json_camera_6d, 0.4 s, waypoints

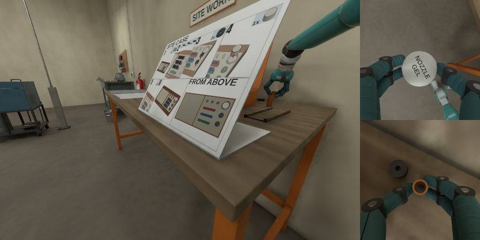R 519 -146 677, 21 64 74, 91 14 -38, 13, tips 0 -16 145, 12 13 147, -12 15 147. L -371 -159 98, -6 77 63, 98 -6 17, 44, tips 0 31 145, 12 -30 146, -12 -31 146. Base. Head -34 18. Camera 121, 0 -95 -31
{"right": {"position": [0.519, -0.146, 0.677], "rotation": [0.347, -0.754, 0.558, 0.914, 0.139, -0.380], "gripper": 0.013, "thumb": [0.000, -0.016, 0.145], "index": [0.012, 0.013, 0.147], "middle": [-0.012, 0.015, 0.147]}, "left": {"position": [-0.371, -0.159, 0.098], "rotation": [-0.168, -0.632, 0.757, 0.984, -0.063, 0.166], "gripper": 0.044, "thumb": [0.000, 0.031, 0.145], "index": [0.012, -0.030, 0.146], "middle": [-0.012, -0.031, 0.146]}, "base": [0.000, 0.000, 0.000], "head": [-0.600, 0.316]}

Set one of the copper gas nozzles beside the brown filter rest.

{"right": {"position": [0.518, -0.160, 0.669], "rotation": [0.347, -0.754, 0.558, 0.915, 0.140, -0.379], "gripper": 0.000, "thumb": [0.000, -0.010, 0.143], "index": [0.012, 0.009, 0.145], "middle": [-0.012, 0.010, 0.145]}, "left": {"position": [-0.371, -0.160, 0.098], "rotation": [-0.168, -0.631, 0.757, 0.984, -0.063, 0.166], "gripper": 0.030, "thumb": [0.000, 0.016, 0.141], "index": [0.012, -0.017, 0.144], "middle": [-0.012, -0.016, 0.143]}, "base": [0.000, 0.000, 0.000], "head": [-0.600, 0.316]}
